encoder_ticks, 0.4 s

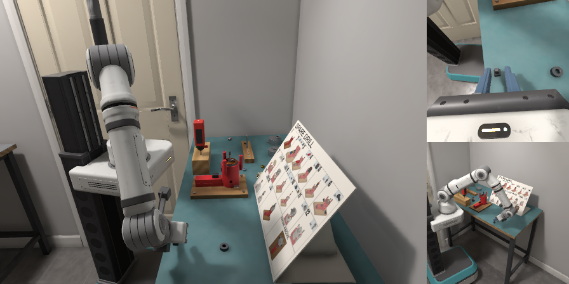R joints 52 49 97 20 76 -165, 378 -292 53, -12 69 -71, 99 17 0, 26. Torso joints 535. Camera 667 -790 564, -28 88 -39, 96 28 -5
2643,2608,3152,2275,2911,176,26,535

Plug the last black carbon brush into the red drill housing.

2641,2631,3162,2275,2882,163,26,535
